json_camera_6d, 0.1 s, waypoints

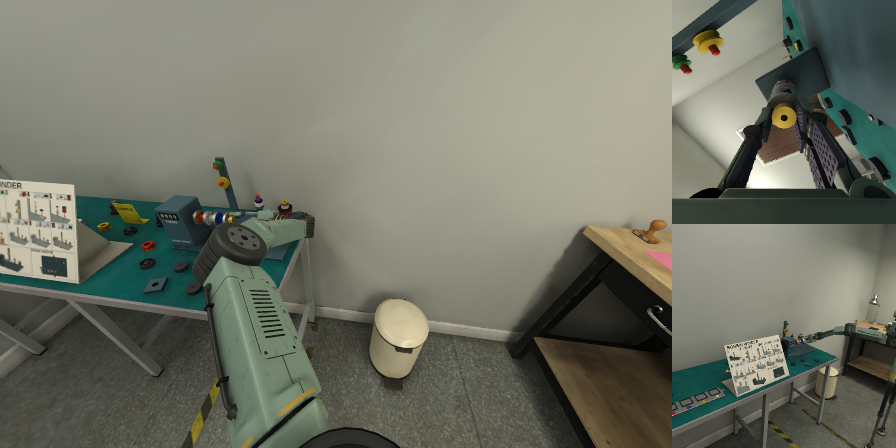R -347 -13 771, -99 -9 12, -7 99 15, 29. Base. Camera 555, 0 -81 -58
{"arm": {"position": [-0.347, -0.013, 0.771], "rotation": [0.134, -0.135, 0.982, -0.068, 0.987, 0.145], "gripper": 0.029}, "base": [0.000, 0.000, 0.000]}

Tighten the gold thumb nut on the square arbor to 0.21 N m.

{"arm": {"position": [-0.347, -0.012, 0.771], "rotation": [0.064, 0.537, 0.841, -0.133, 0.840, -0.526], "gripper": 0.026}, "base": [0.000, 0.000, 0.000]}
